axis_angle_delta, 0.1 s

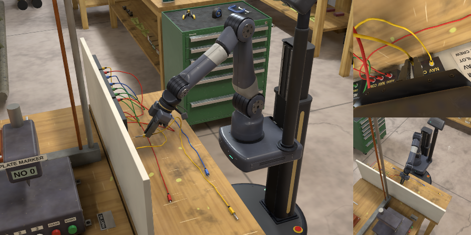R 543 84 89, 57 -5 -82, 10 100 0, 11. Base. Camera 890 1478 1051, -27 -80 -53, -94 33 -3

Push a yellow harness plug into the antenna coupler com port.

position: 3.2 0.3 -1.1; rotation: 0.10 0.00 0.99 4.5; gripper: 0.0
